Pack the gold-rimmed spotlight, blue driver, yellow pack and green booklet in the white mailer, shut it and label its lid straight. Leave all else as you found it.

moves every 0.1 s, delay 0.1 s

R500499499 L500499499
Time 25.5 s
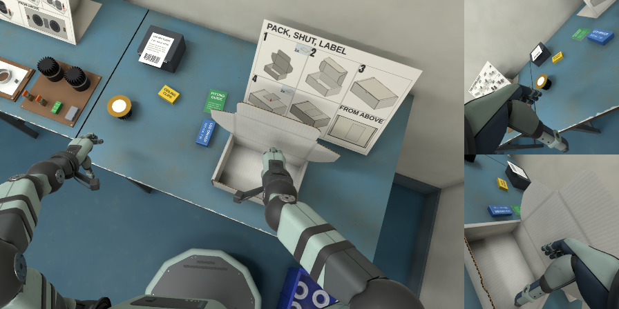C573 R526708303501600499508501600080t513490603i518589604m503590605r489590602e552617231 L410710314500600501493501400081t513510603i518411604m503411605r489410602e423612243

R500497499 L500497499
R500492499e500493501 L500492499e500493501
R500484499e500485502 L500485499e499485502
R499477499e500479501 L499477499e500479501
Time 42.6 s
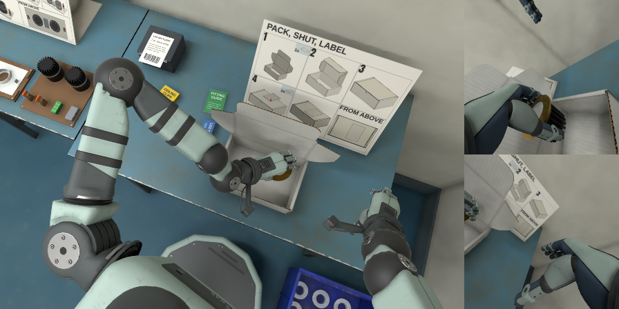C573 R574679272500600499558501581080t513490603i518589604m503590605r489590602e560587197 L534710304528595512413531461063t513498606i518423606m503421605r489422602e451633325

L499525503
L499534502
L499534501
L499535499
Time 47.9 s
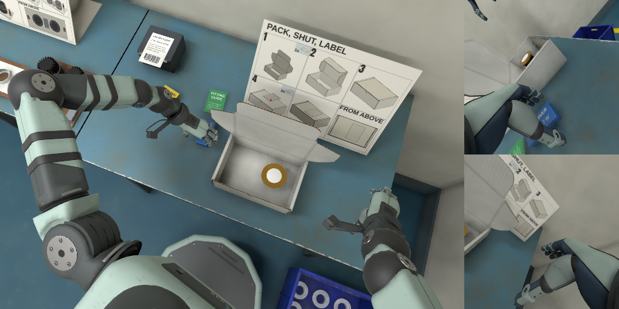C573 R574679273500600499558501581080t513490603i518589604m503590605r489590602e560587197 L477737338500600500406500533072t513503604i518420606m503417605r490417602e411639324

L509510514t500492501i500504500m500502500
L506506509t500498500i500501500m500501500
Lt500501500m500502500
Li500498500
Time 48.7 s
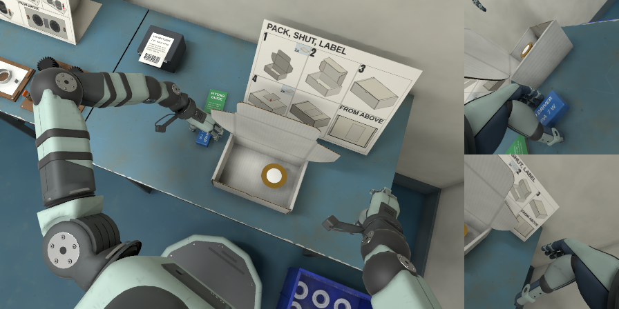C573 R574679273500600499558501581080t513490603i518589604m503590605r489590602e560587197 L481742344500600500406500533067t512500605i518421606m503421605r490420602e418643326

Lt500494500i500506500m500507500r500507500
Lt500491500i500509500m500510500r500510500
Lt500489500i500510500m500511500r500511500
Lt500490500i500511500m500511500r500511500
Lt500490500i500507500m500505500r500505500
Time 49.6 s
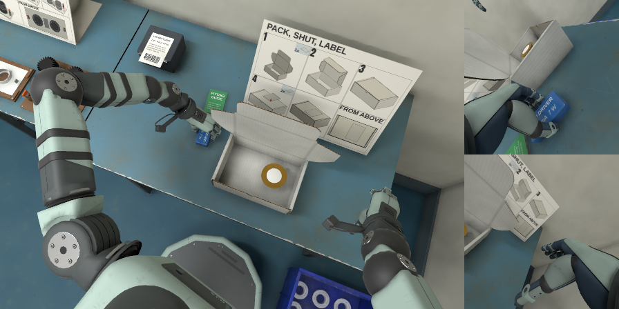C573 R574679273500600499558501581080t513490603i518589604m503590605r489590602e560587197 L481742344500600500406500533038t513487605i518437606m503437605r490438602e417643326

L499495499t501478495i500511497m500505499r500503499
L499486499t501477495i499514497m500507499
L493476500501501500500m501508498r500502500
L482469501502501500500e479484490
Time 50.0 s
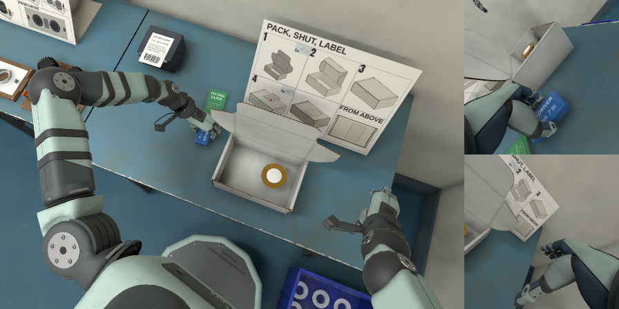C573 R574679273500600499558501581080t513490603i518589604m503590605r489590602e560587197 L480740344500600500406500533035t513485605i518438605m503438605r490439602e417641326

L476463496502501500500r500502500e468482484
L477459487502501500500e465482480
L487459477502502501500e470483480
L501462467
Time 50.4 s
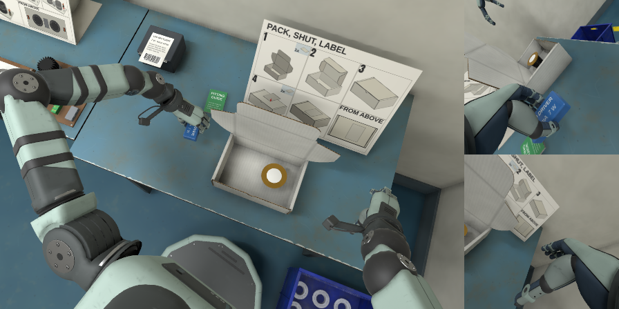C573 R574679273500600499558501581080t513490603i518589604m503590605r489590602e560587197 L472725343501600503406500534035t513486605i517438605m504439605r489439602e404634320

L515468462t500477494i500513497r500503499
L527475461
L536484465
L542493470499500500500
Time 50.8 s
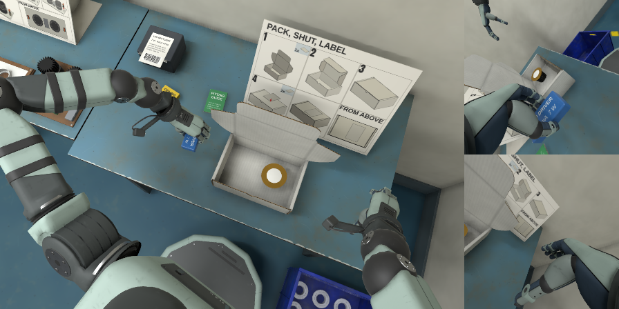C573 R574679272500600499558501581080t513490603i518589604m503590605r489590602e560587197 L477712328500600504406499535035t513486605i518438605m504439605r489439602e399628315

L546500475498500500500
L549504479498500500500
L550508483498500499500
L549512486498500499500e551507515
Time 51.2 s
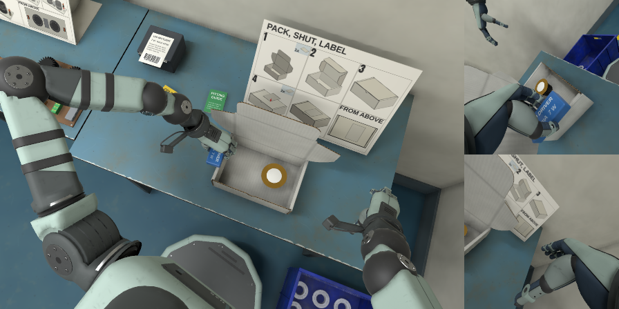C573 R574679273500600499558501581080t513490603i518589604m503590605r489590602e560587197 L495711318499600502406498535035t513486605i518438605m504439605r489439602e416623321

L538511490
L519505495
L504500498500500499500
hold
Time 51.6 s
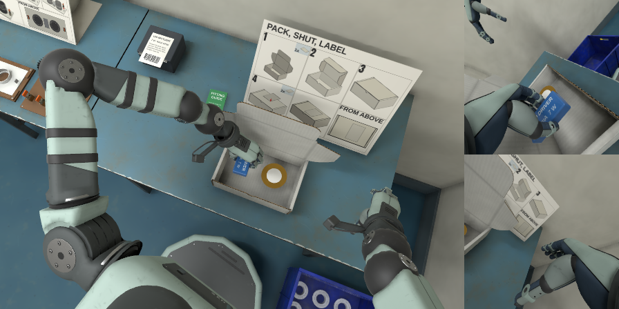C573 R574679273500600499558501581080t513490603i518589604m503590605r489590602e560587197 L511715313499600500406499535035t513486605i518438605m504439605r489439602e432625324

hold
L499500500
hold
L500500501
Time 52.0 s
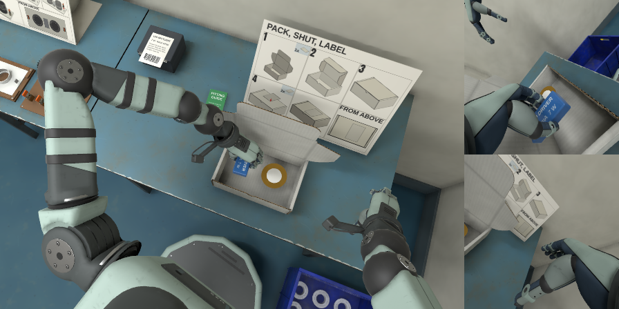C573 R574679272500600499558501581080t513490603i518589604m503590605r489590602e560587197 L511715313500600500406500535035t513486605i518438605m504439605r489439602e432625324

Lt499478495r501503499
hold
hold
L498513500
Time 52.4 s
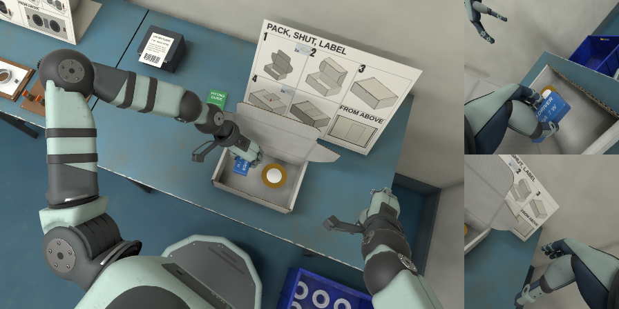C573 R574679272500600499558501581080t513490603i518589604m503590605r489590602e560587197 L511715314500600500406500535035t512486605i518438605m504439605r490439602e432625324

L498527501t500479495i500512497m500506498r500502500
L499535501
L500535500
L500536499t501478494
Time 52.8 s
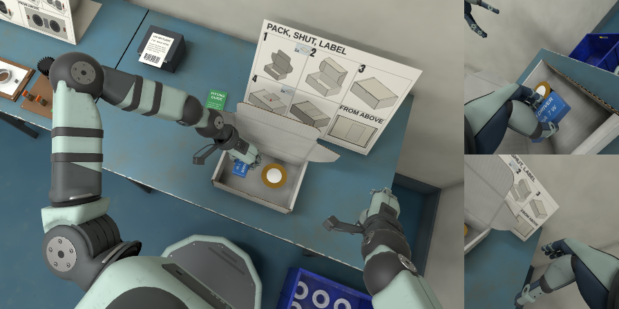C573 R574679272500600499558501581080t513490603i518589604m503590605r489590602e560587197 L510725314500600500407500535035t512486605i518439605m504438605r490438602e434631326

L500534499
L500526499
L499517499
L499508499
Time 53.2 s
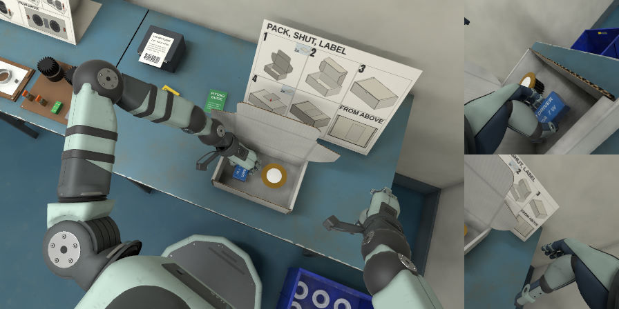C573 R574679273500600499558501581080t513490603i518589604m503590605r489590602e560587197 L511739314500600500407500536035t512486604i518439605m504438605r490438602e439639328

hold
Lt502478495i499513497m500507499r500503499
hold
hold
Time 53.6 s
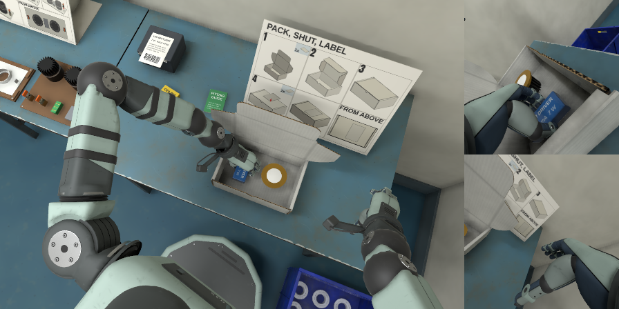C573 R574679272500600499558501581080t513490603i518589604m503590605r489590602e560587197 L510741314500600500407500536035t512486604i518439605m504438605r490438602e440641328

hold
hold
L500498498
hold
hold
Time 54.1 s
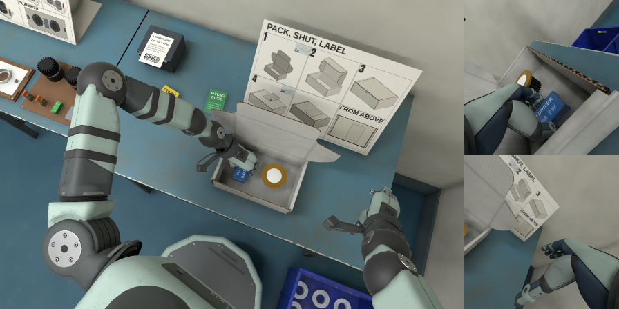C573 R574679273500600499558501581080t513490603i518589604m503590605r489590602e560587197 L510741314500600500407500535035t513486604i518439605m503439606r490439602e440641328

hold
Lt501488498i500506499m500503499r500501500
Lt499500500i500501500m500501500r500501500
Lt500501500i500499500m500499500r500499500
hold
Lt500499500i500499500m500499500r500498500
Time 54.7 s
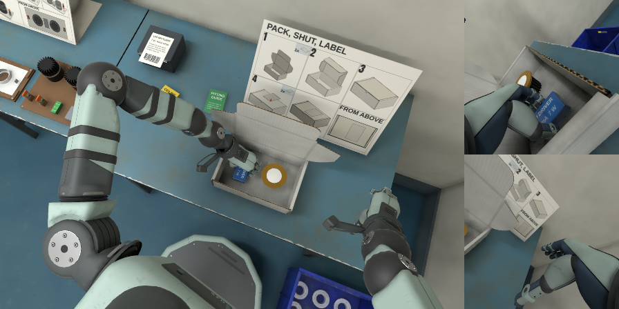C573 R574679272500600499558501581080t513490603i518589604m503590605r489590602e560587197 L511740314500600500407500536038t513488604i518437606m503438606r490438602e440641328

Lt500501500i500499500m500498500r500498500
Lt500504500i500495500m500495500r500495500
Lt500507500i500492500m500492500r500492500
Lt500507500i500491500m500491500r500491500
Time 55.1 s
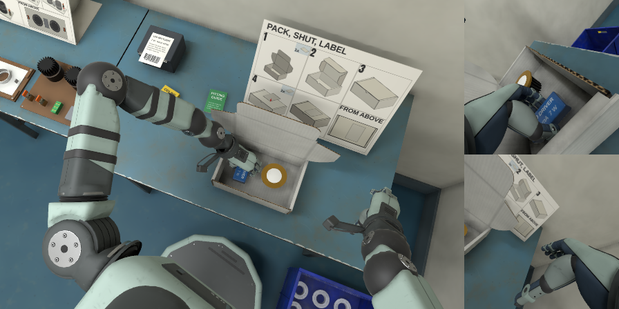C573 R574679272500600499558501581080t513490603i518589604m503590605r489590602e560587197 L511740314500600500407500536044t513490604i518434606m503434606r490434602e440641328

Lt500504500
Lt500501500
hold
L500491499501497501500r500499500e495497500
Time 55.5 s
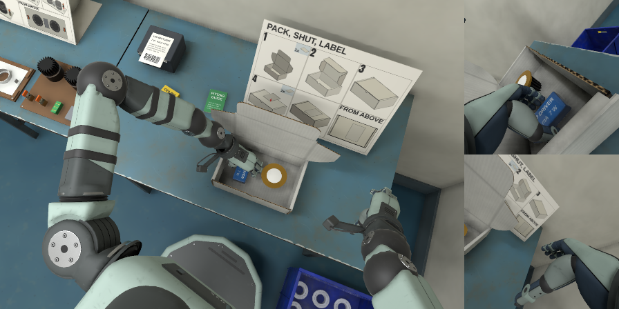C573 R574679272500600499558501581080t513490603i518589604m503590605r489590602e560587197 L511740314500600500407500536056t512495604i518427606m503427606r490427602e440641328

L501476497503490503500e495483497
L498463495506486505500e498469493
L494457492508485508500e499459490
L483458493509485508500
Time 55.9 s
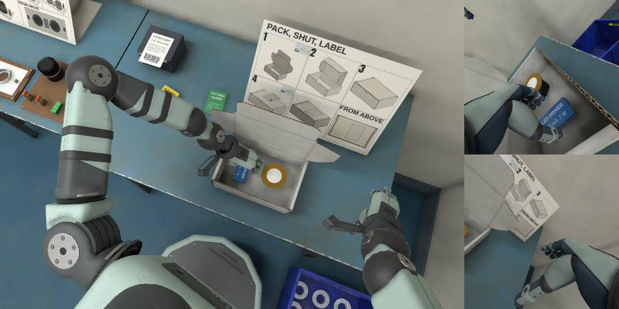C573 R574679273500600499558501581080t513490603i518589604m503590605r489590602e560587197 L510730313494600505403493522056t512495604i518426606m503426606r490426602e438634327

L468466497510485507500
L454476504509484506500
L449485511507484504500
L448492519505483502500
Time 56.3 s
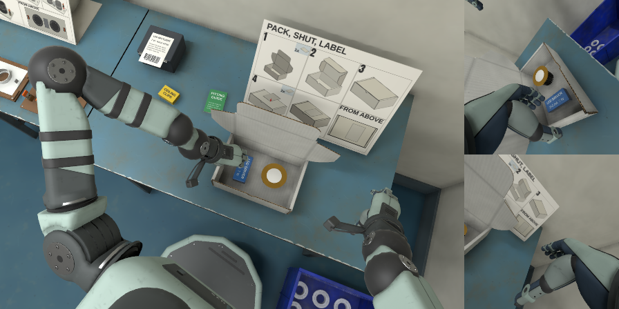C573 R574679272500600499558501581080t513490603i518589604m503590605r489590602e560587197 L496717314483597515401483498056t512495604i518426606m503426606r490426602e431619322

L451496526505482501500
L456499532505481500500e453512490
L461502537505481500500e458518491
L465504541504481500500
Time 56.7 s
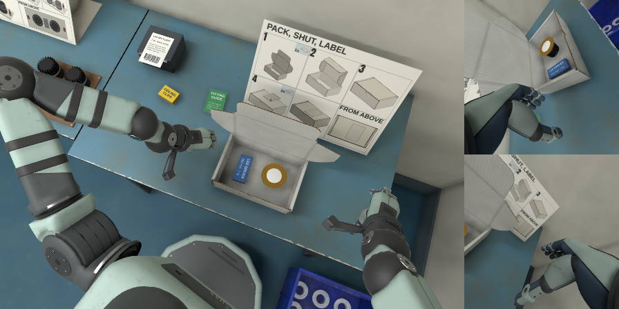C573 R574679273500600499558501581080t513490603i518589604m503590605r489590602e560587197 L476716326479596517406484471056t512495604i518426606m503426606r490426602e411620318

L469505544504482499500
L472506547505481499500
L475508548505481499500
L478509547504481499500
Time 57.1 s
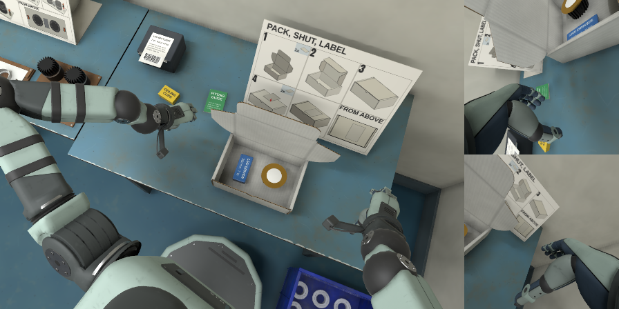C573 R574679273500600499558501581080t513490603i518589604m503590605r489590602e560587197 L463718345476596516417488446056t512495604i518426606m503426606r490426602e398628315

L481510547505481499500
L483510544505481499500
L485511541505482499500
L488513535506482499500
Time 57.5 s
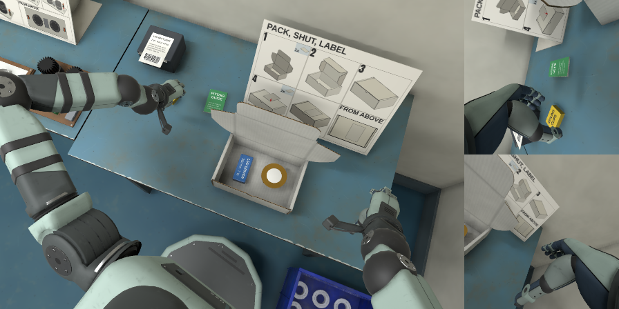C573 R574679273500600499558501581080t513490603i518589604m503590605r489590602e560587197 L455723365473595515435493424056t512495604i518426606m503426606r490426602e401630317

L492515527507482500500e525509515
L496512516506486500500
L498505506503493500500
L499500500
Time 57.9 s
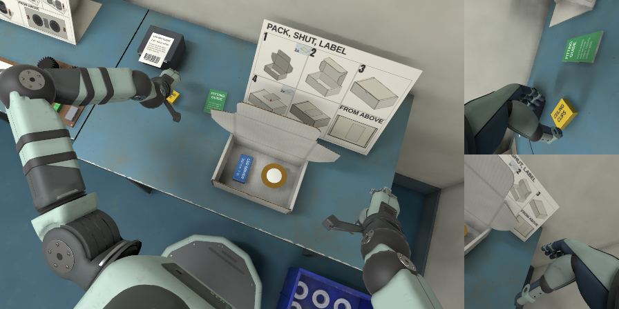C573 R574679273500600499558501581080t513490603i518589604m503590605r489590602e560587197 L452728375470594516453500412056t512495604i518426606m503426606r490426602e409633322

hold
hold
hold
L497510502500505500500t500502500i500498500m500498500r500498500
